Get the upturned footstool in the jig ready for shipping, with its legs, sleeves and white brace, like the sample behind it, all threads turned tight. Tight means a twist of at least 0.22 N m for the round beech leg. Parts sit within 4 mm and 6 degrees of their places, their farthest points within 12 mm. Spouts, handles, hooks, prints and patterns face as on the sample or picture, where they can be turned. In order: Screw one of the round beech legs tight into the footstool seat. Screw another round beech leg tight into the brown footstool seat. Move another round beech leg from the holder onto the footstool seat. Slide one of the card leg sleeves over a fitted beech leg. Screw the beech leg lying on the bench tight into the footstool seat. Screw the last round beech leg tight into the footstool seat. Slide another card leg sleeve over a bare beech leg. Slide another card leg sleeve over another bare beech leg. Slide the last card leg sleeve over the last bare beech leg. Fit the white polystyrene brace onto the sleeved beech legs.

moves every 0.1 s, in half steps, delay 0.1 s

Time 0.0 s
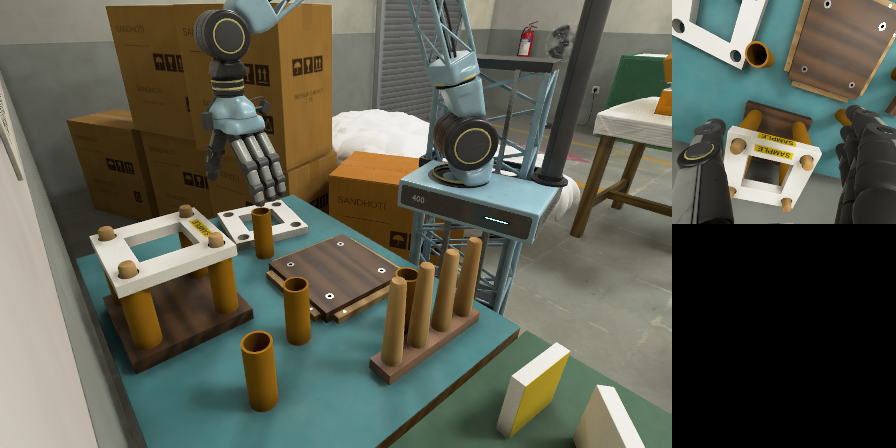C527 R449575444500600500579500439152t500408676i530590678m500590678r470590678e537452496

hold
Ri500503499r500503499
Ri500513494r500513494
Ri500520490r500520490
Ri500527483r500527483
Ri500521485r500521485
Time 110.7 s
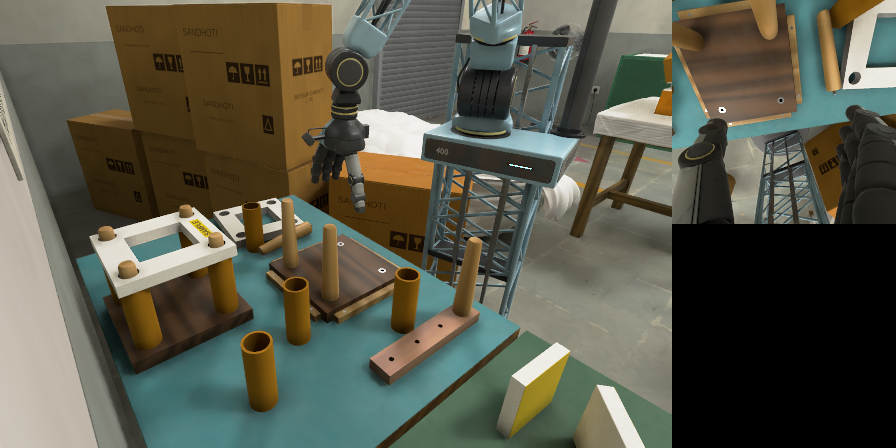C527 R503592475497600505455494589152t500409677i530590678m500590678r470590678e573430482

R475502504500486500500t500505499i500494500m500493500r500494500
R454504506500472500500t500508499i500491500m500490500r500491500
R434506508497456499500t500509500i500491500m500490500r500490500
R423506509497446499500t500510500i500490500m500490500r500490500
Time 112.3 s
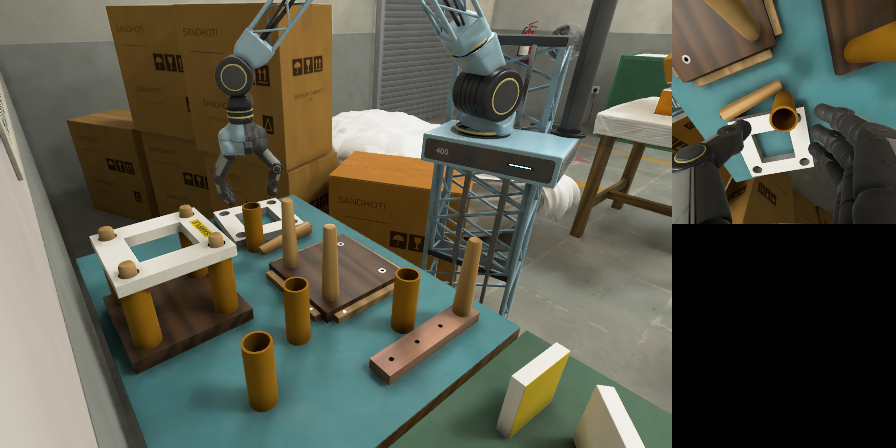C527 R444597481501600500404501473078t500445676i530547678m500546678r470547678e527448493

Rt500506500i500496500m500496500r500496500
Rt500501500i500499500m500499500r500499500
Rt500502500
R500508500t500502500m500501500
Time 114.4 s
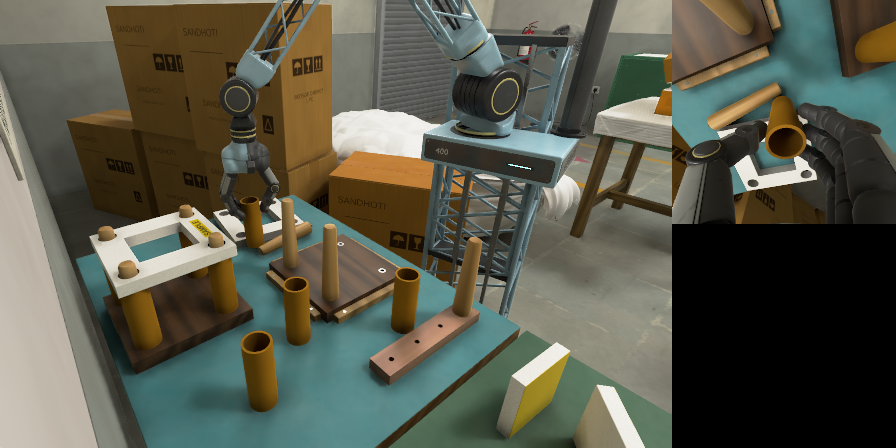C527 R445603481499600500404499473043t500467675i530527677m500533679r470527677e526449493

R502376499
R503376496
R505376488
R508384473
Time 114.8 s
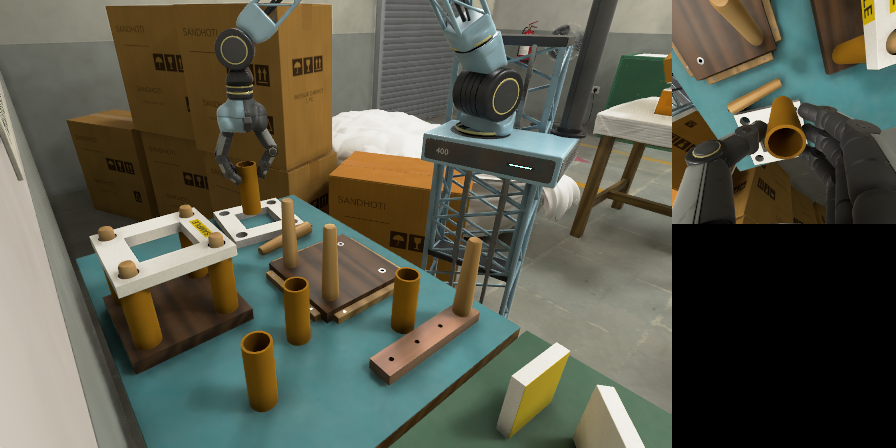C527 R445580481499600500404499473043t500467675i530527677m500533678r470526677e536441496

R517400450
R526424425
R535454403
R541478390499502498500
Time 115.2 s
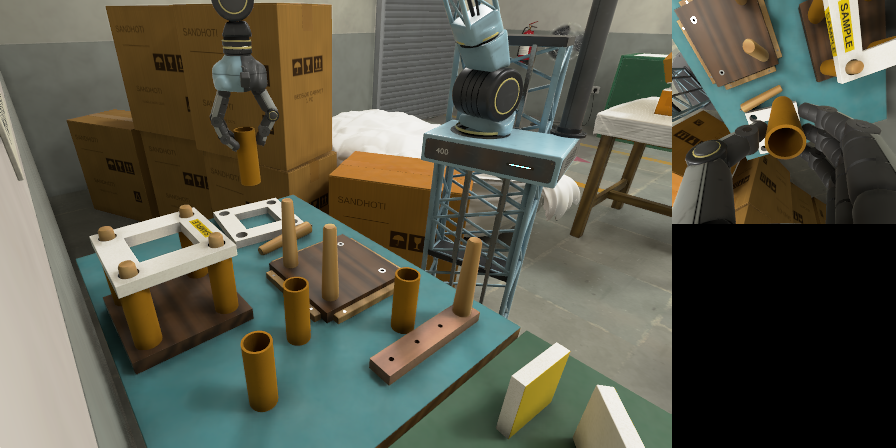C527 R449558471499600500404499473043t500467675i530527677m500533678r470526677e548434497

R549494386
R560500391
R574502400
R586500410500500500500
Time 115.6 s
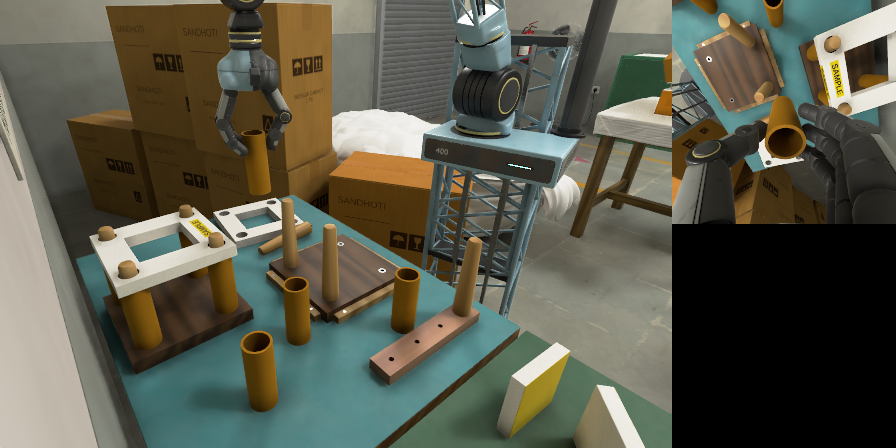C527 R459556447499600500403499474043t500467675i530527677m500533678r470526677e553434490

R596500420
R603502430
R605500438
R596500447
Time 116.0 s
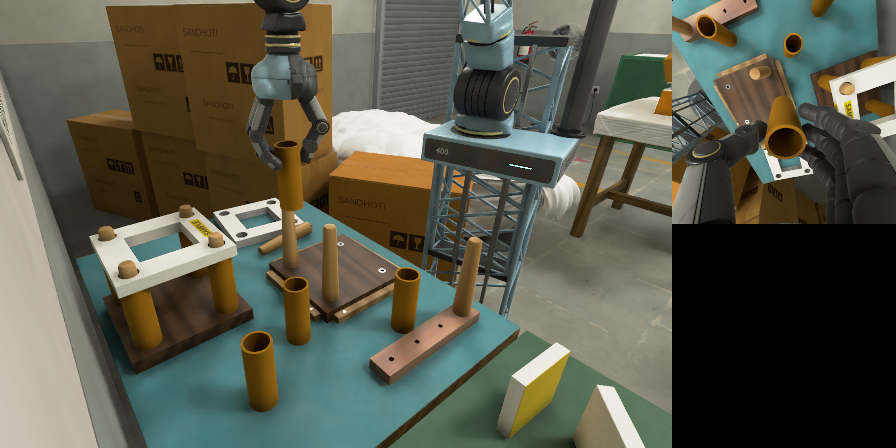C527 R480556429499600500403499474043t500467675i530527677m500533678r470526677e563431487

R573500459
R547502473
R520500487
hold
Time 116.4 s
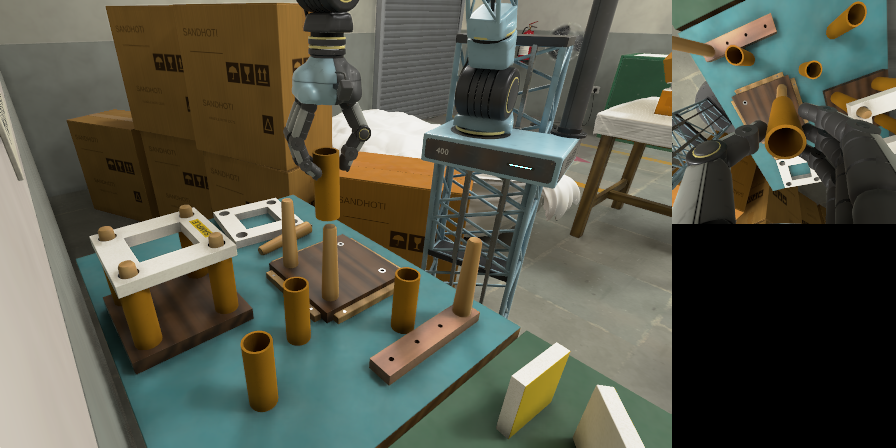C527 R497556420499600500404499474043t500467675i530527677m500533678r470526677e571428488

hold
hold
R496514500
R494530501501500497500
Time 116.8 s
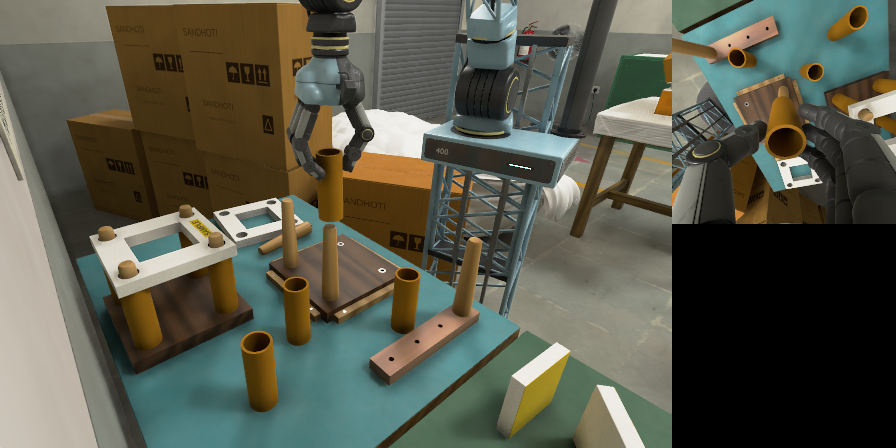C527 R497556420499600500403499474043t500467675i530527677m500533678r470526677e571428488

R496542500
R498546501
R501560502
R504576503
